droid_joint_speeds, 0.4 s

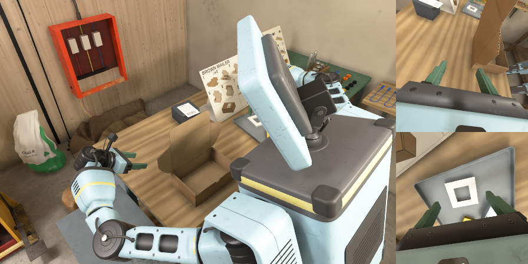R joints 109 59 -105 64 -84 76 -159, 542 -533 925, 2 0 -100, -29 -96 0, 107. L joints 83 37 -53 63 -65 83 -72, 594 193 1014, -4 -82 -57, -100 3 4, 70. Torso joints 466. Base. Camera -104 518 1760, 57 -52 -64, -69 -73 -1

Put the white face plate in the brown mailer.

[-0.06, 0.05, -0.01, 0.09, -0.02, -0.08, 0.05, 0.03, 0.00, 0.00, 0.00, 0.00, 0.00, 0.00, 0.00, 0.36, 0.000, 0.000, 0.000, 0.000]
